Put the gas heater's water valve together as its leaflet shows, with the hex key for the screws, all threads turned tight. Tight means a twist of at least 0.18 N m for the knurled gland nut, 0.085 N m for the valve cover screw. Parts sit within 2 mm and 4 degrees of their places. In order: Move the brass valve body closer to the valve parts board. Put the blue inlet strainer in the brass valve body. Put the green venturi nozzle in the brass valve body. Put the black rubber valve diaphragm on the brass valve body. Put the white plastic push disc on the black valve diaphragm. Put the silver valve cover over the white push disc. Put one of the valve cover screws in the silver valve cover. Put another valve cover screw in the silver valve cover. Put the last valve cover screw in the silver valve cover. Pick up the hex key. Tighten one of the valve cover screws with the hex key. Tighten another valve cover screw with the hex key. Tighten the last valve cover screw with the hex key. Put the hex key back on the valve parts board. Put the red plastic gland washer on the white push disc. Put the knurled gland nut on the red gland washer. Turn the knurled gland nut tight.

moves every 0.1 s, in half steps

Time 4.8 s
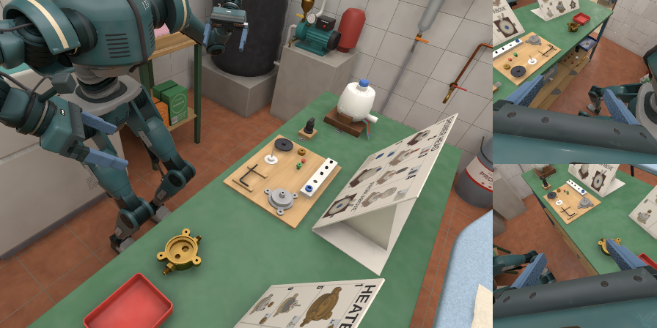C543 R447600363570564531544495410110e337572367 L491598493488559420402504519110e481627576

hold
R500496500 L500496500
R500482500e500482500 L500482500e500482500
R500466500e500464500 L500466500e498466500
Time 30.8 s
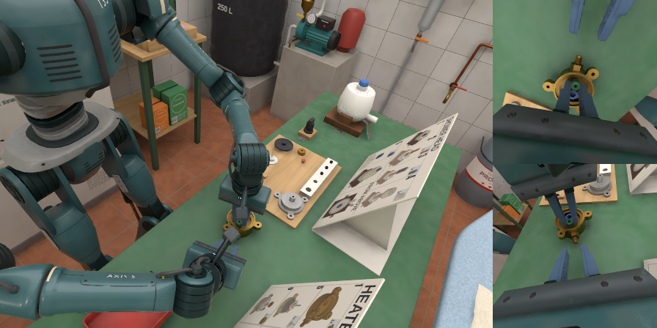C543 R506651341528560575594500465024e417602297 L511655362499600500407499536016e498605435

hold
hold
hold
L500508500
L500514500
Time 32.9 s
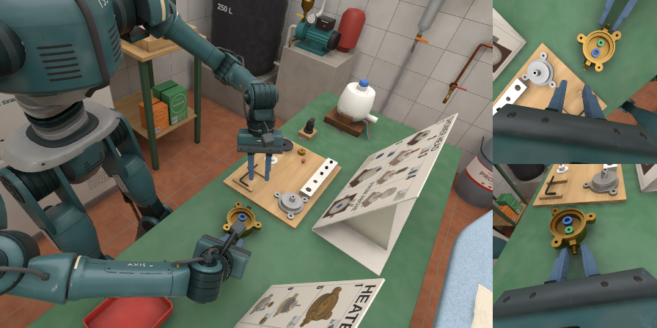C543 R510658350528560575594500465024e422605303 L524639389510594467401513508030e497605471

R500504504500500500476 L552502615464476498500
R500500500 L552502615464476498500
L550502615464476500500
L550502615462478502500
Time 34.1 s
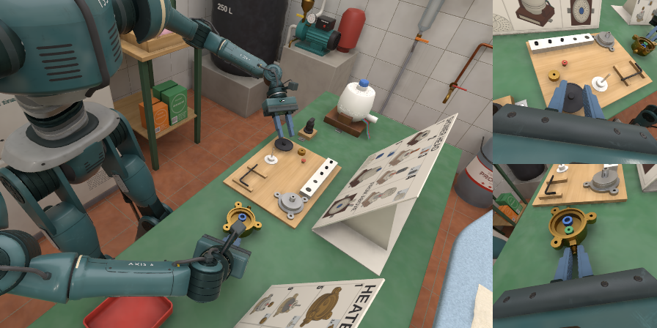C543 R510658350528560575594500465012e422605303 L550648444527559424406499466030e468597514

hold
hold
hold
L500512500
L500524502
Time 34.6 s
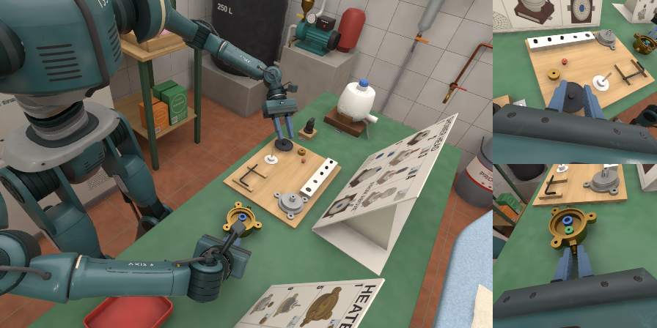C543 R510658350528560575594500465012e422605303 L550649444527559424406499466030e468598513

L500526502
L500522502
L500514500
hold
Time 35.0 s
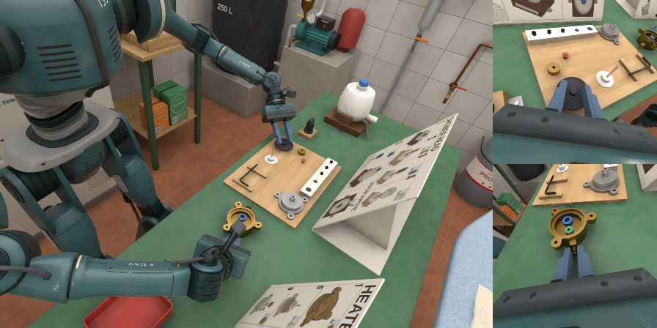C543 R510658350528560575594500465012e422605303 L550654445527559424406499466030e468601512

hold
hold
L500498500500500500477
hold
hold
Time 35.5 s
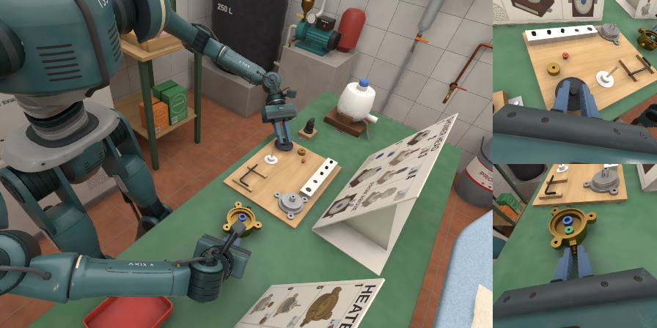C543 R510658350528560575594500465012e422605303 L550653444527559424406499466015e468601512

hold
hold
hold
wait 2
L500486500
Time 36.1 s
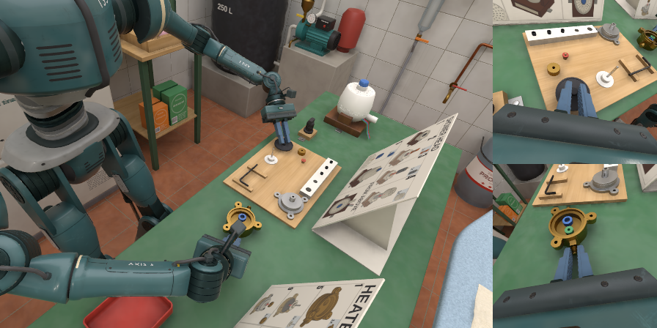C543 R510658350528560575594500465012e422605303 L550653444527559424406499466013e468601512

L500468500
L495436490502506500500
L486418471502514500500
L472434435504522500500
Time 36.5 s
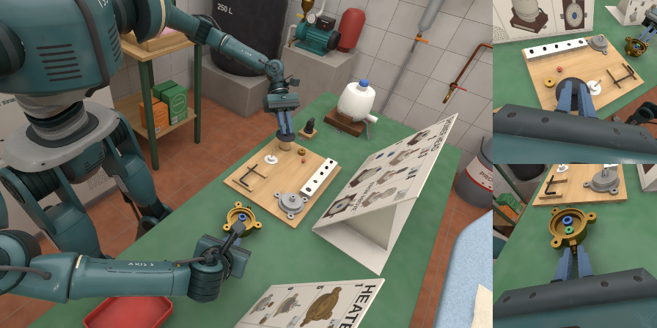C543 R510658350528560575594500465012e422605303 L548640440522560423404500472013e470594515

L457468404504528500500
L450490389502530502500
L448498385500530502500
L448500385500530500500
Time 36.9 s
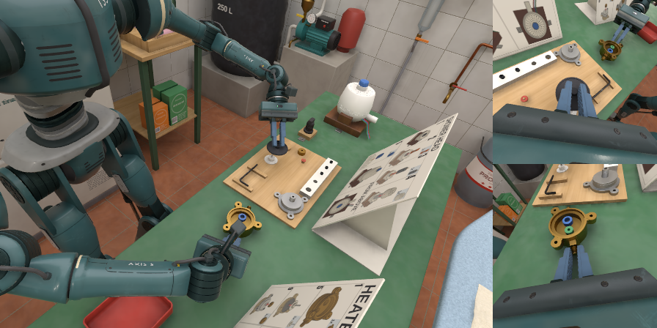C543 R510658350528560575594500465012e422605303 L537638417504562421400500494013e477596510

L448500385500530500500
L448500385500530500500
L448498385500530500500
L448498385498530500500
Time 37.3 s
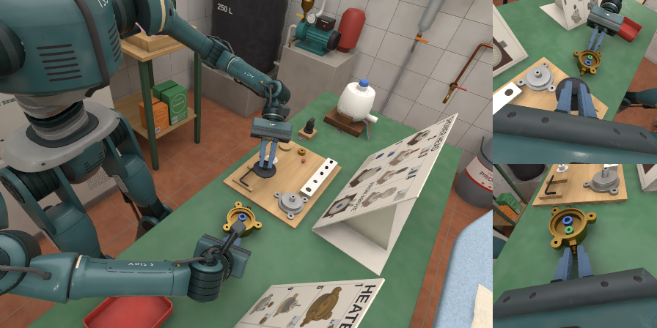C543 R510658350528560575594500465012e422605303 L526637393487561422401500516013e485605495

L450500385498530502500
L450502387498528502500
L450504391496528500500
L457520408496524500500
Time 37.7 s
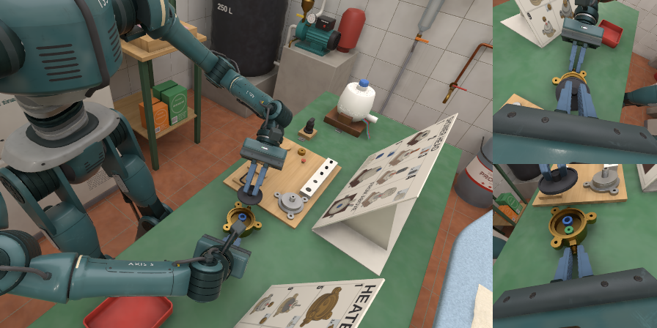C543 R510658350528560575594500465012e422605303 L515638369470559425407499537013e491611476

L468538430496518500500
L484550461498510500500e489524455
L495550488
L500534502
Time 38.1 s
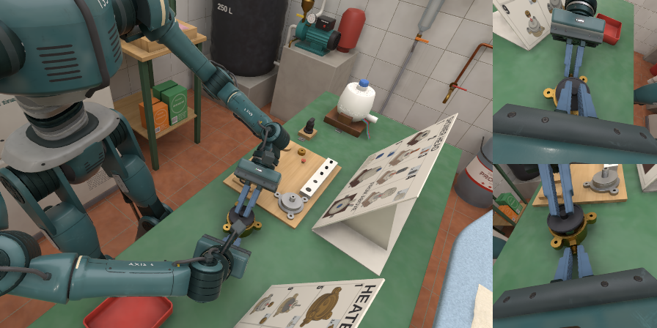C543 R510658350528560575594500465012e422606303 L512648362465559427410499543013e490615465

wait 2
L500500500
hold
L500502500
L500504500
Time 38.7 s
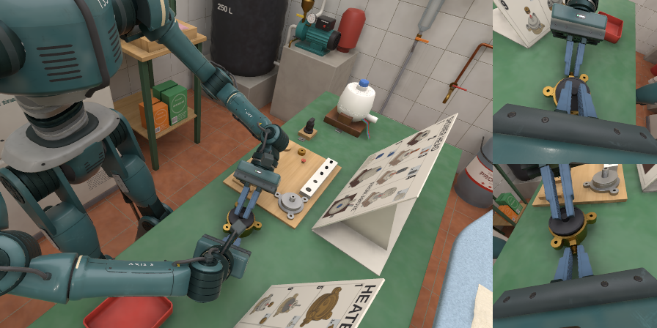C543 R510658350528560575594500465012e422606303 L512649362465559427409500542013e490616465

L500508500
L500510500
L500508500
hold
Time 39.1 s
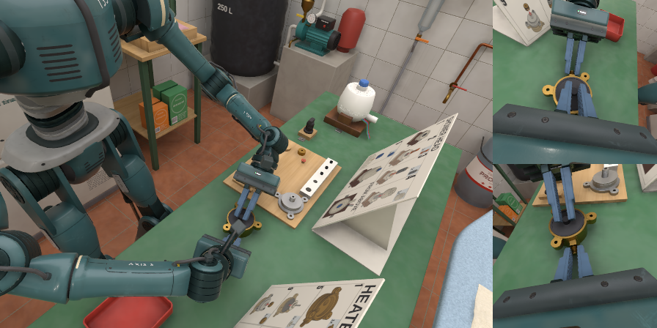C543 R510658350528560575594500465012e422606303 L512651362465559427409500542013e489616465

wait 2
L500502500
L502504500
hold
L500502500500500500510
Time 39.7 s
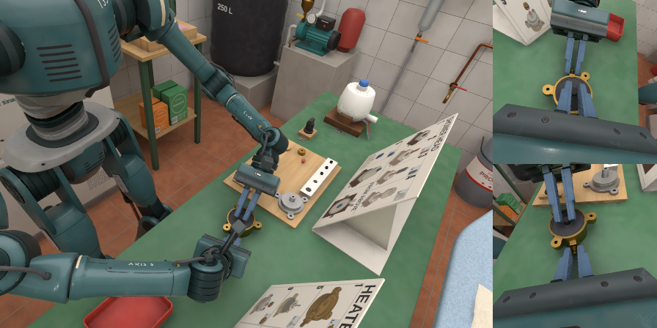C543 R510658350528560575594500465012e422606303 L512651362465558427409499542013e489616464

hold
hold
hold
hold
hold
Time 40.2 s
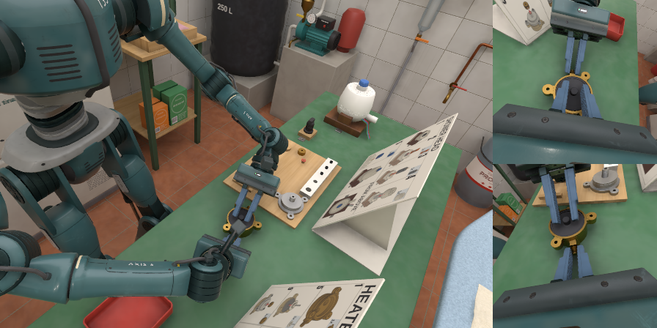C543 R510658350528560575594500465012e422606303 L512651362465559427409499542023e489616464

L500488500
L502472504500498500503
L509446520500492500500
L516430539502486500500
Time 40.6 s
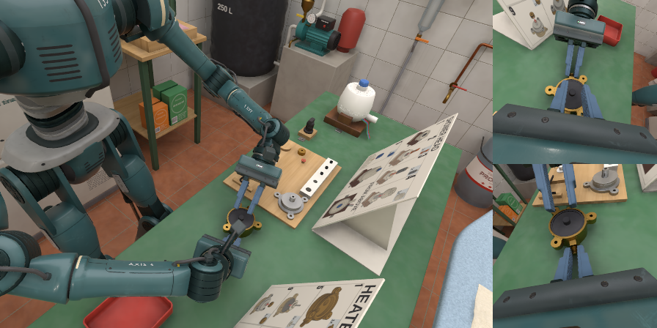C543 R510658350528560575594500465012e422606303 L513643365468559426408499539026e490615467

L528446573502480500500
L538476600502476500500
L545494616502474500500
L547498618502474500500
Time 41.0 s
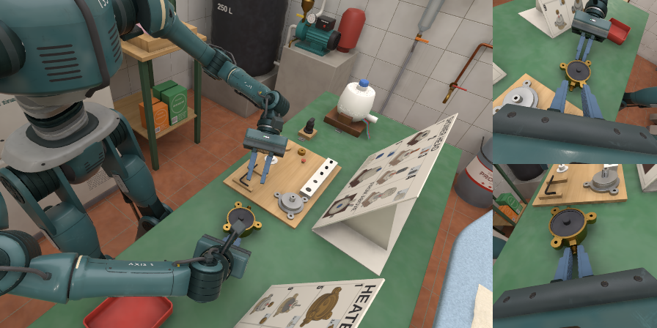C543 R510658350528560575594500465012e422606303 L521638386482560422402499522026e488609486

L545500618502474500500
L545502616500474500500e458464580
L544502614500474500500e458462572
L544502612500476500500e462460564
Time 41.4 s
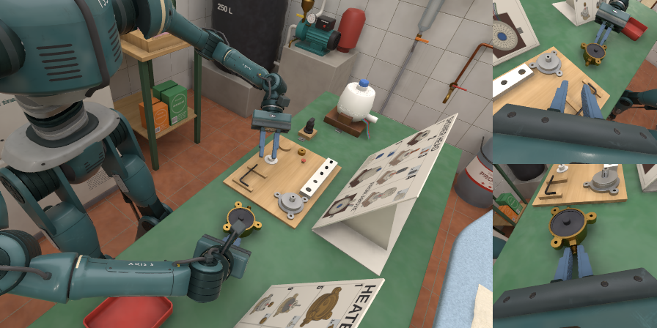C543 R510658350528560575594500465012e422605303 L531638410497561421400499503026e480601504

L540504602500478500500
L533512586498480500500
L521528557
L512538529500496500500
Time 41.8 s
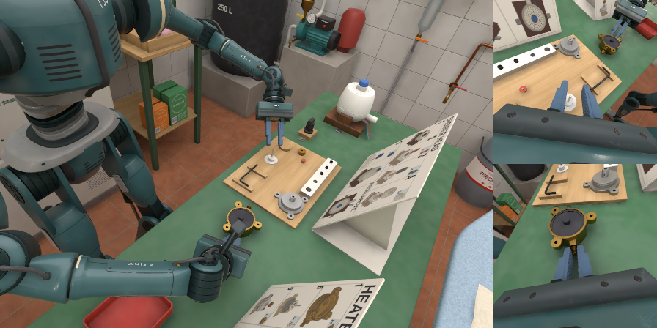C543 R510658350528560575594500465012e422605303 L537642425506560420400499492026e474596512

L504528508
hold
hold
hold
L500518500
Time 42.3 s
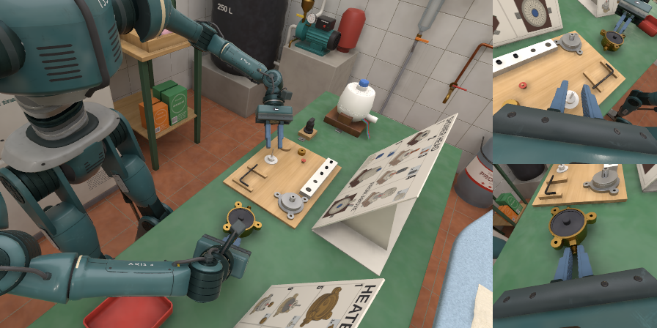C543 R510658350528560575594500465012e422605303 L537644426506560420400499492026e473597511

L500536500
L500540500
L500532502
L500518502
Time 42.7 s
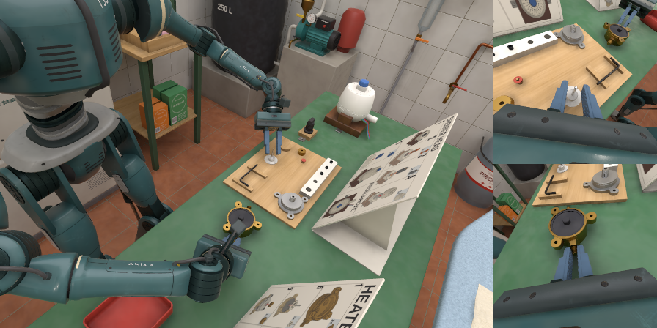C543 R510658350528560575594500465012e422605303 L537651426506560420400499492026e472601509

L500508500
hold
hold
L500498500500500500474
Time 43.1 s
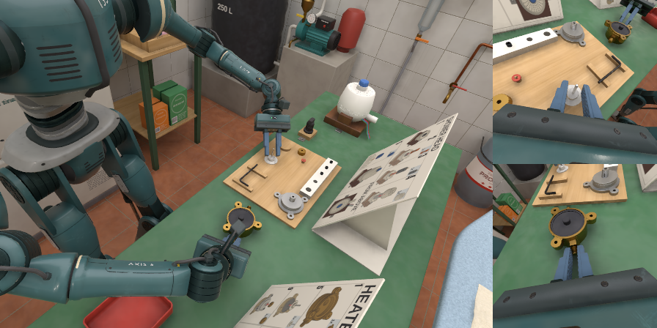C543 R510658350528560575594500465012e422605303 L537652426506560421400499492026e472602508

hold
L500500500
hold
hold
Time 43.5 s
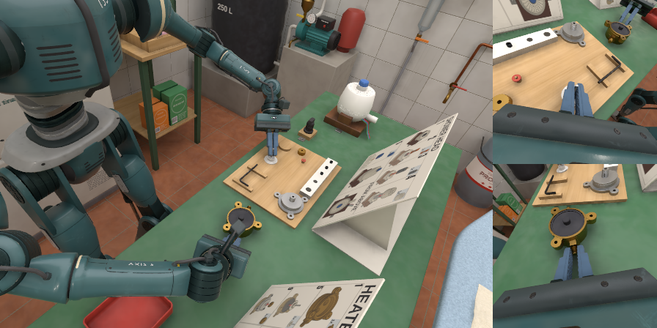C543 R510658350528560575594500465012e422605303 L537652426506560421400499492004e472601509

hold
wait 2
L500478500
L498456498
L493432482502508500500
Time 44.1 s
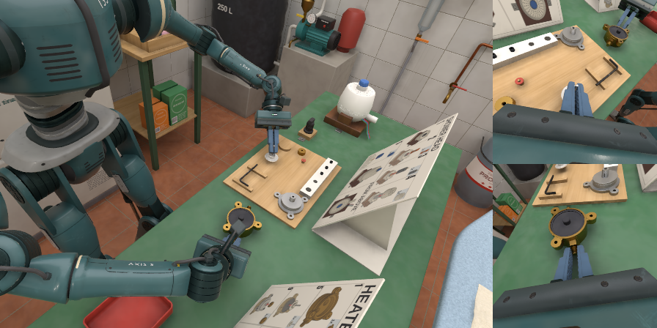C543 R510658350528560575594500465012e422605303 L537648426506560421400499492004e473599510

L486426459502516500500
L474446425502520500500
L460478398500524500500
L453494384500526500500
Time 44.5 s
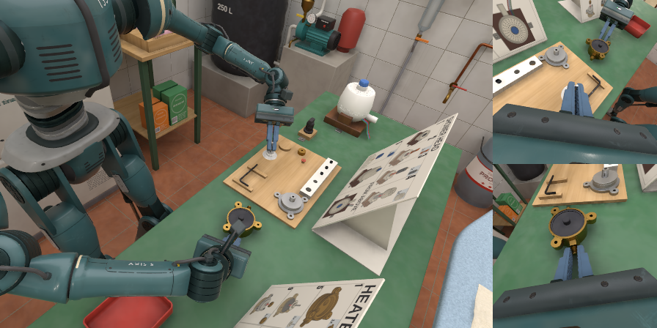C543 R510658350528560575594500465012e422605303 L532637412495562421400500506004e480599506

L453498382500526500500
L455500384500526500500
L455500384498526500500
L455500384498526500500
